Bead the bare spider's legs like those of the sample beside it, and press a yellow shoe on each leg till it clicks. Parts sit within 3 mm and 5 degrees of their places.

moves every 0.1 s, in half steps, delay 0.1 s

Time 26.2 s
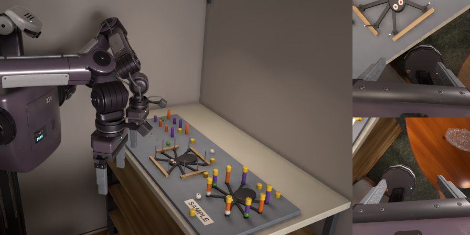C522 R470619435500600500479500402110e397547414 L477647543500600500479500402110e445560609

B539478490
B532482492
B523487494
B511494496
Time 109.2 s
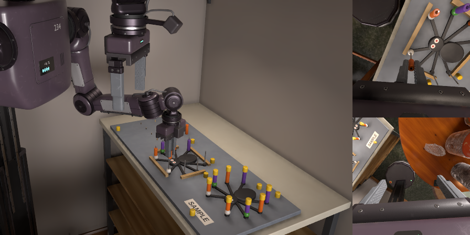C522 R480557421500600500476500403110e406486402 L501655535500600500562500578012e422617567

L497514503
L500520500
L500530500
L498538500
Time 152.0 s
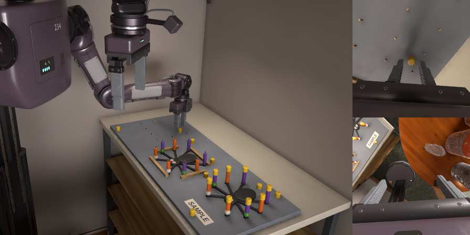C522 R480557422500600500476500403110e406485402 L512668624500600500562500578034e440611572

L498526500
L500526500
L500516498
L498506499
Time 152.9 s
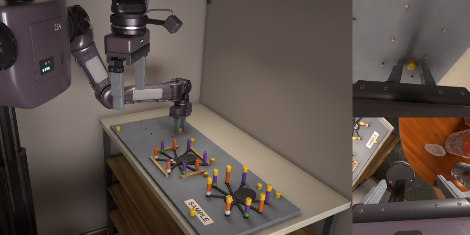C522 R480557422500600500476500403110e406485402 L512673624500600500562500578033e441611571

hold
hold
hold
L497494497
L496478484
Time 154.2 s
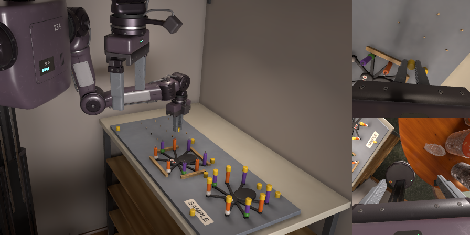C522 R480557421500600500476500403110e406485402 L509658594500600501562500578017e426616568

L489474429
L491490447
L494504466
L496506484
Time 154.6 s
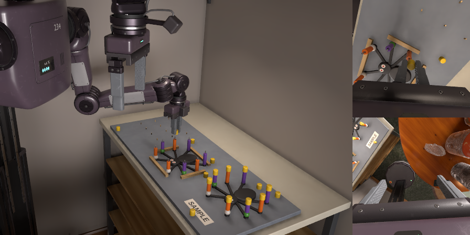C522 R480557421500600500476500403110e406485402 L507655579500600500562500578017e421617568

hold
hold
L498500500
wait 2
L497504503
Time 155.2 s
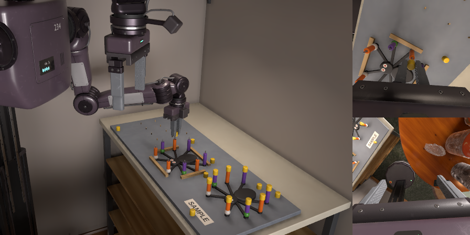C522 R480557421500600500476500403110e406485402 L507655579500600500562500578017e421617568

L495508505
L493512506
L493512504
L494512501
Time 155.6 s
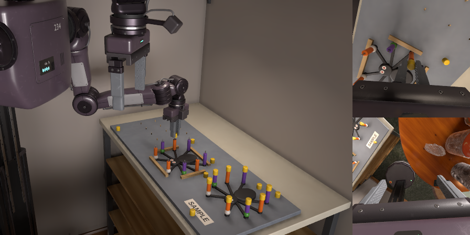C522 R480557421500600500476500403110e406485402 L506657580500600500562500578017e420617567

L498512499
hold
L498502499
hold
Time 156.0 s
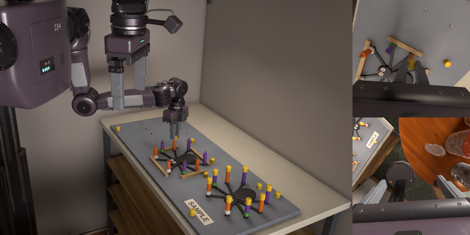C522 R480557422500600500476500403110e406485402 L506659580500600500562500578017e420617566

hold
L498498499500500500517
hold
hold
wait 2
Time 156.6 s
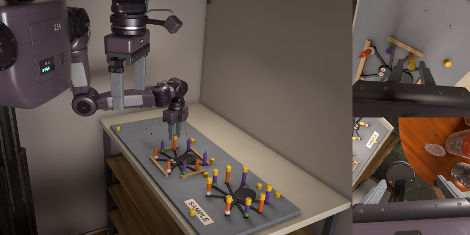C522 R480557421500600500476500403110e406485402 L506659579500600500562500578034e420617566

hold
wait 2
Le509498510
hold
L497482503
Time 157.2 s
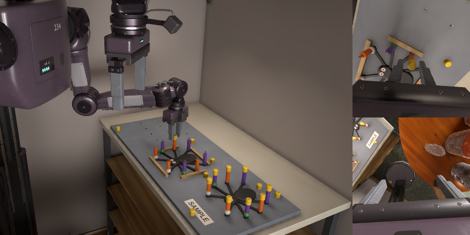C522 R480557421500600500476500403110e406485402 L506659579500600500562500578034e420617567

L493462504
L473466517
L448488533
L429504546
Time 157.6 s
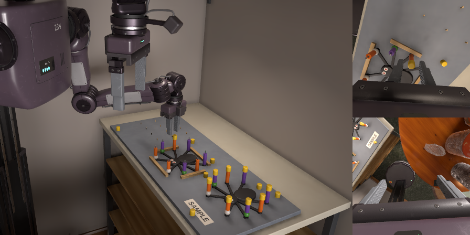C522 R480557421500600500476500403110e406485402 L500654583500600500562500578034e416616571

L418512552
L414516555
L412516556
L414516555
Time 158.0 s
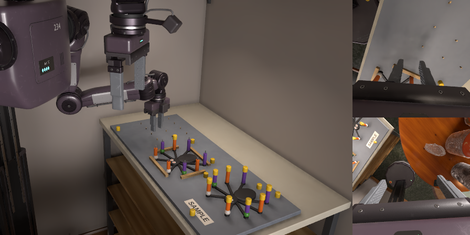C522 R480557422500600500476500403110e406485402 L482657595500600500562500578034e401616566

L414516555
L415514557
L413514558
L412516556
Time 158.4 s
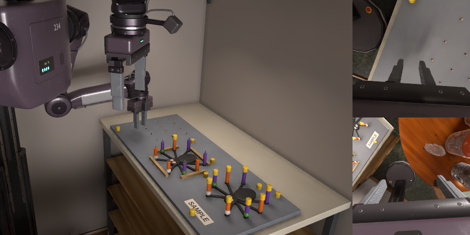C522 R480557421500600500476500403110e407485402 L466660606500600500562500578034e395616558

L414516555e500500467
L420514554e507502478
L427512548e510502491
L447518535e513502495
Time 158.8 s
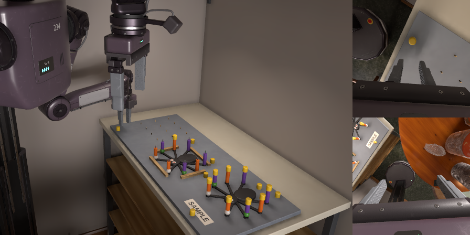C522 R480557421500600500476500403110e407486402 L448664618500600500562500578034e395616550

L466526522e518504496
L484520510e512502499
L495506503e502500501
Le499500502
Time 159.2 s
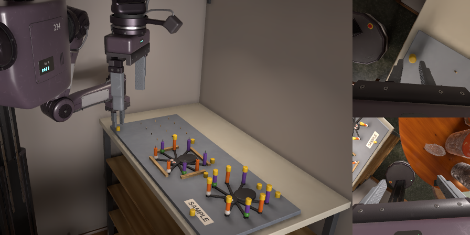C522 R480557422500600500476500403110e407485402 L442668622500600500562500578034e399616548

L498500500
hold
L497502503
L496506507
L496514507
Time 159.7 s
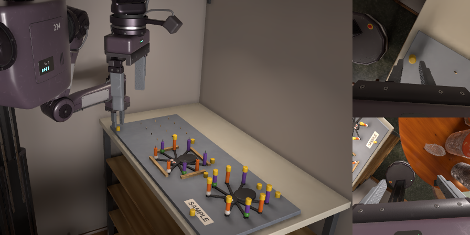C522 R480557421500600500476500403110e407486402 L441668622500600500562500578034e399616548

L497520503
L498522500
L500518500
L498510499
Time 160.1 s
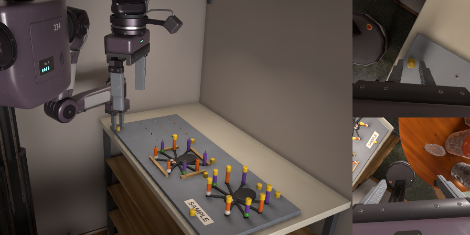C522 R480557421500600500476500403110e407486402 L441673623500600500562500578034e404617546

hold
L498500500
hold
hold
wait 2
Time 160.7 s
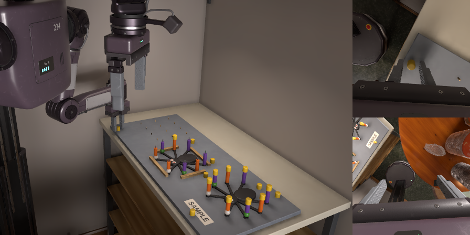C522 R480557421500600500476500403110e407485402 L441674623500600500562500578034e404617546

L498500500
hold
L499500502
hold
hold
L498500499500500500466
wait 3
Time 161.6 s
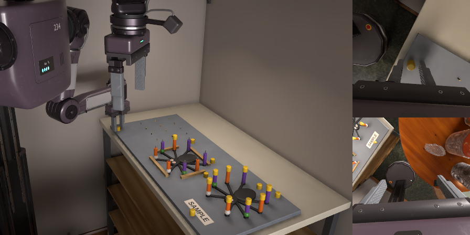C522 R480557421500600500476500403110e407486402 L441674623500600500562500578034e404617546

hold
hold
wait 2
L501494498
L511478485e474498512
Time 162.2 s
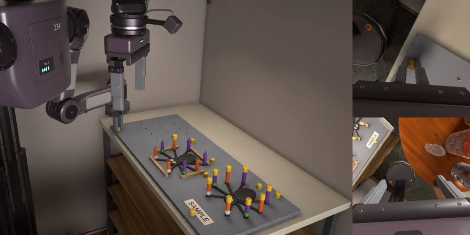C522 R480557421500600500476500403110e407485402 L441674623500600500562500578016e404617546

L523464468e455494519
L539468446e447490521
L549476429e449490520
L553478422e455490527
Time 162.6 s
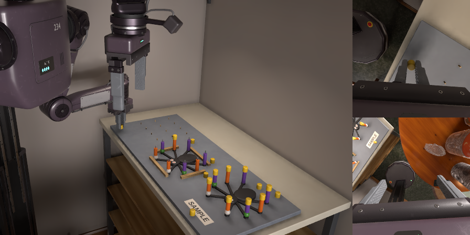C522 R480557422500600500476500403110e407486402 L448667614499600500562500578016e393615550

L557478421500500498500e464490537
L558478423e474490547
L556478423
L556478423
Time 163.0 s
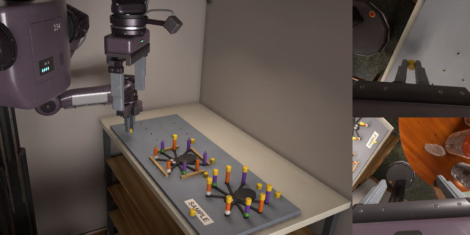C522 R480557421500600500476500403110e407485402 L460663597500600501562499578016e386612561

L556478423
L558478423
L558476423
L558476425
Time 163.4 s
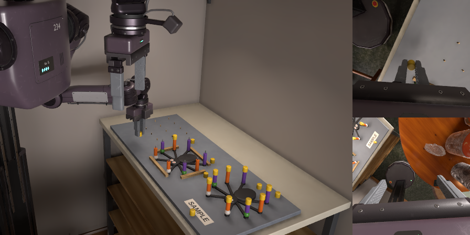C522 R480557421500600500476500403110e407485402 L473658579500600501562500578016e391612575

L557478427
L552480432
L544484444
L532498460
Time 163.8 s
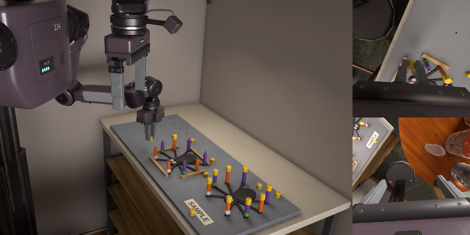C522 R480557421500600500476500403110e407485402 L483655565500600501562500578016e401613580

L519508475
L508506490
L501502498
hold
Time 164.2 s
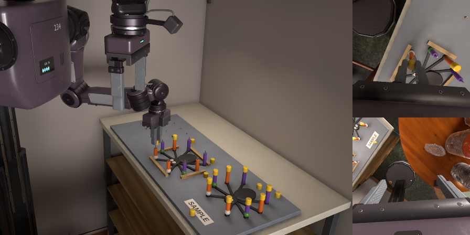C522 R480557421500600500476500403110e406485402 L488655559500600501562500578016e407614579

hold
L497504503
L495510505
L493512506
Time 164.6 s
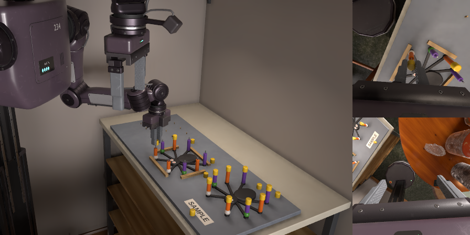C522 R480557421500600500476500403110e406485402 L488656559500600500562500578016e406614578

L493512504
L496512501
L500512500
L500508500
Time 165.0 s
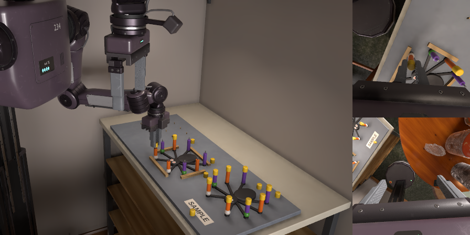C522 R480557421500600500476500403110e406485402 L487659560500600500562499578016e405615576

hold
L498500500
hold
L498500500500500500518
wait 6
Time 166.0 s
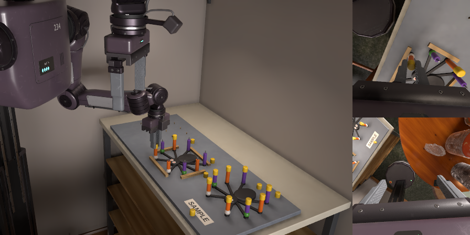C522 R480557421500600500476500403110e406485402 L487660560500600501562500578016e405615575

hold
hold
hold
R496500501 L498496500
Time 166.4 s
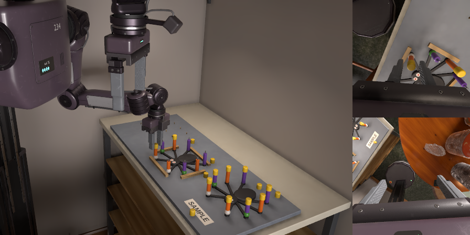C522 R480557421500600500476500403110e406485402 L487660560500600501562500578034e405615575

R488514509e498500499 L498486500
R479528517 L498476500500504500500
R474536522 L495468497500522500500
R472542527 L491464490498542500500
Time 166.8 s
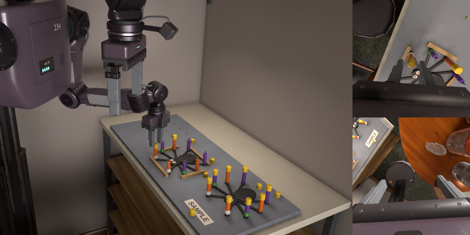C522 R477561424500600500476500403110e405486401 L487656560500600501565500576034e405614577

R468548530 L487464478500558500500
R466550531 L482468469500566500500
R466552531 L479476464500572500500
R467552533 L479480464500576500500
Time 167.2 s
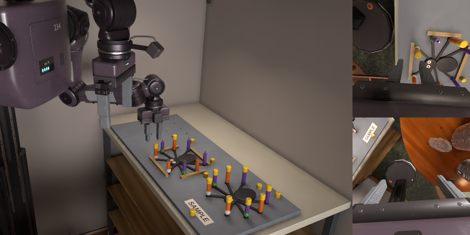C522 R471572430500600500476500403110e404490396 L484649554500600500592500540034e405613580

R467552533 L479482464500576500500
R466550531 L480486468498576500500
R468548530 L483492473498574500500
R472544527 L487498478500568500500
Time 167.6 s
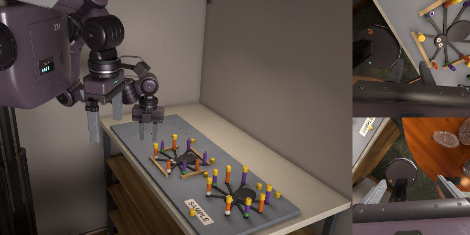C522 R464584437500600500476500403110e406494393 L480646547500600500598500483034e402613579

R475538524e522524489 L490504484500560500500
R478532522e526536479 L494508491500550500500
R486518511e519528485 L498506499500530500500
R495506503 L498502500
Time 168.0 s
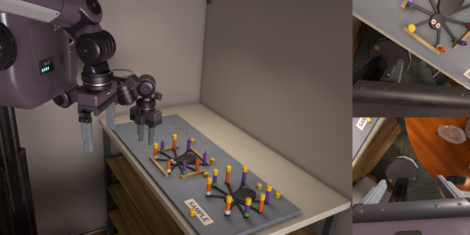C522 R459592442500600500476500403110e410500390 L479647544500600500582500443034e399614576

hold
hold
hold
hold
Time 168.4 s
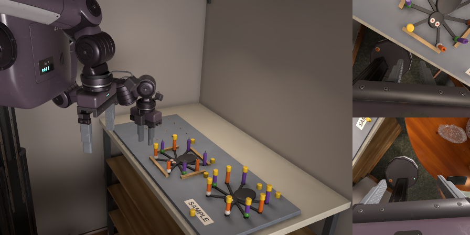C522 R459592442500600500476500403110e411500389 L479647544500600500582500443034e399614576

R496498501
R496496501
hold
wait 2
B500500502
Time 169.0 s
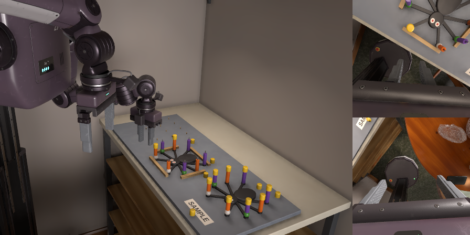C522 R459592442500600500476500403110e410500389 L479647544500600500582500443034e399614576

B501500508
B502499516
B503499525
B504498533
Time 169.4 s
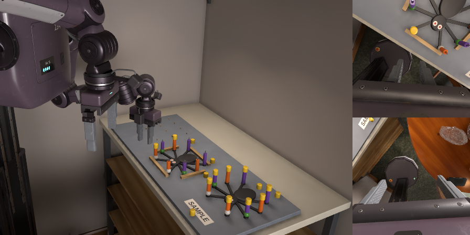C522 R461592444500600500479500402110e413500390 L478647546500600500584500445034e397614576

B505498541
B506498548
B507498554
B508497561
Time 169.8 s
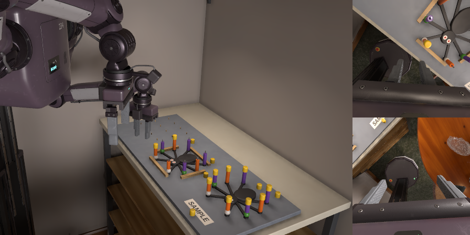C522 R472592455500600500495500400110e435500395 L473647559500600500591500459034e388614575

B509497566
B509497570
B510498575
B510497578
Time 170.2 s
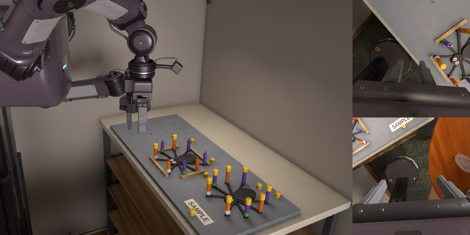C522 R483592471500600500513500401110e454500402 L465647573500600500597500477034e380614574

B510497580
B510497581
B510497581
B510497580
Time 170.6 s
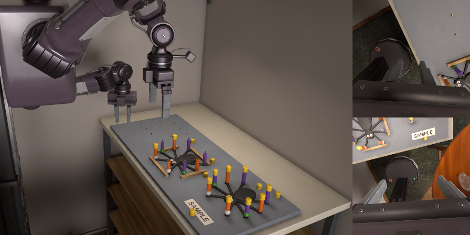C522 R493592494500600500537500407110e481500420 L450647588500600500600500501034e368614569

B510497580
B510497578
B510497574
B509497570
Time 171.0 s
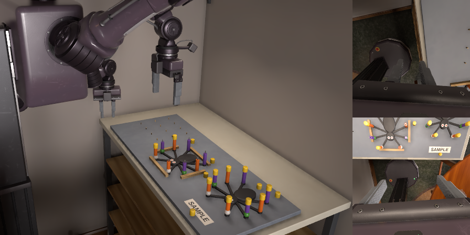C522 R497592521500600500560500420110e507500451 L430647601500600500596500528034e355614559

B508497564
B507498559
B507498553
B506498546
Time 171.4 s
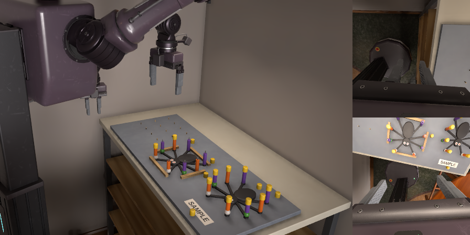C522 R495592540500600500574500433110e518500472 L415647606500600500589500545034e348614550

B505498539
B504499531
B503499523
B502499514
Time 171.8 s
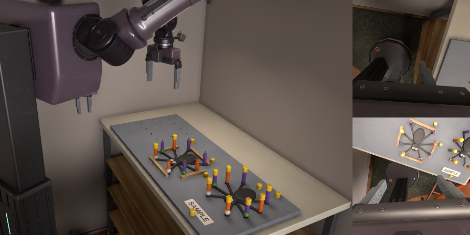C522 R492592550500600500580500440110e522500485 L406647608500600500584500554034e346614546

B501499506
hold
hold
hold
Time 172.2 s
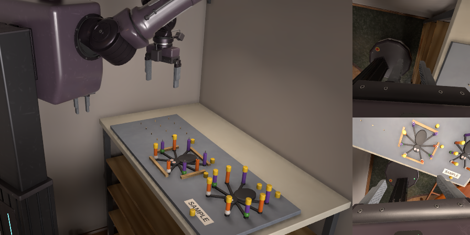C522 R492592551500600500581500441110e523500486 L405647608500600500584500554034e346614545

hold
R498498499500476500500
R498498499500450500500
R498500499500442500500
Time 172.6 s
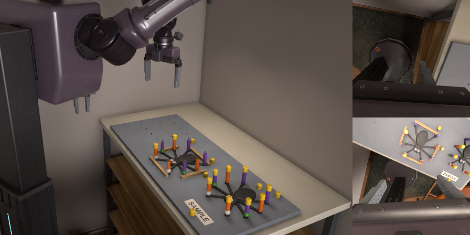C522 R492591551500600500590500457110e522499486 L405647608500600500584500554034e346614545

R498500499500446500500
R500498498500466500500
R500498498500488500500
hold
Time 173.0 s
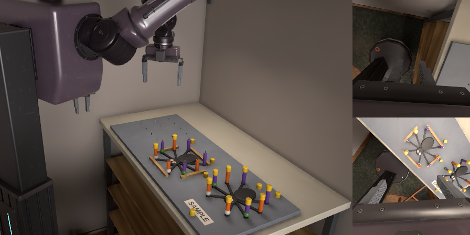C522 R492592551500600500598500482110e521498486 L405647608500600500584500554034e346614545

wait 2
R500500500502500500500
R503502505506500501500
R507502511509502504500
R511502514512504505500
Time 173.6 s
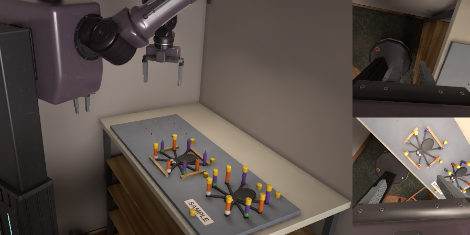C522 R493592552500600502598501482110e522499485 L405647608500600500584500554034e346614545

R516504517515506505500
R519506520520506506500
R522506526524508507500
R527506528526510506500
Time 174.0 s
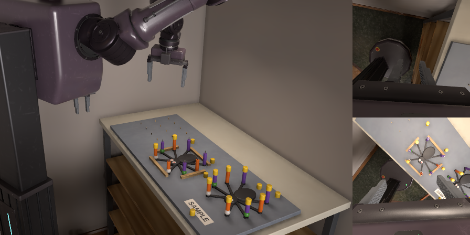C522 R497593557495599515597508478110e526506477 L405647608500600500584500554034e346614545

R534506529528514506500
R538506530530516507500
R544506529532518507500
R547508526534522504500
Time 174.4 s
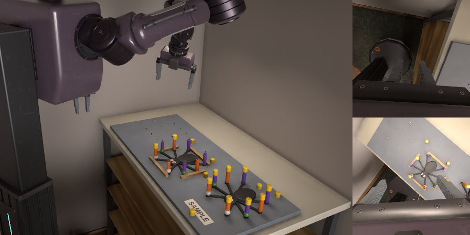C522 R504595563493594534594518472110e528514468 L405647608500600500584500554034e346614545

R553508523534526504500
R556510518534528504500
R559514513533532502500
R561518506531536503500
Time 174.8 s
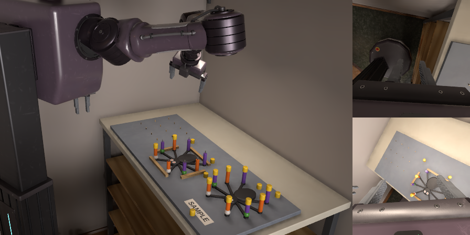C522 R518597568499580560586531459110e527535451 L406647608500600500584500554034e346614545

R561520498528538504500
R557526491526540504500e465582455
R554532483522542505500e459588458
R550540476518544506500e454586463
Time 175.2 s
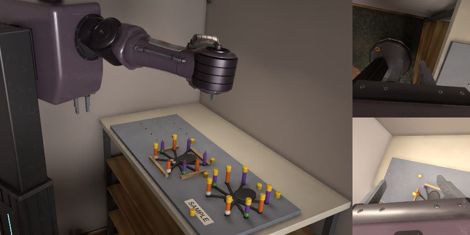C522 R530602568515568572572542446110e522549443 L406647608500600500584500554034e346614545

R542546470514546505500e448586469
R537546465512546505500e441584477
R531544464507546504500e443580483
R523544460503544503500e440574491
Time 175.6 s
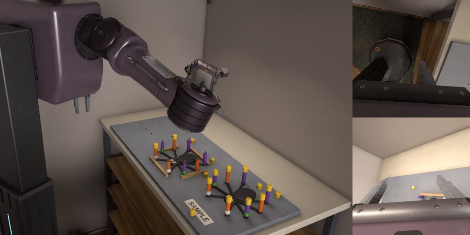C522 R541613561539560569545553428110e507573435 L406647608500600500584500554034e346614545

R517540457499544504500e438572498
R508538455495544505500e440568506
R500534457492542508500e443564511
R490530457490538509500e448554516
